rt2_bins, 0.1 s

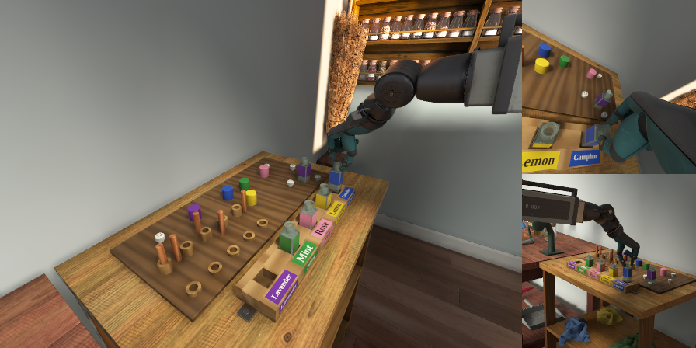R 622 -146 106, -3 -1 -100, 85 -53 -2, 0, tips 16 33 122, 16 63 122, 7 33 70, -8 29 65, -17 31 56. Camera 498 428 367, 47 -75 -46, -85 -52 -2

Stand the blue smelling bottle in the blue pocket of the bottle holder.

0 128 127 123 128 128 128 255 128 128 128 128 128 128 128 128 128 128 128 128 128 128 128
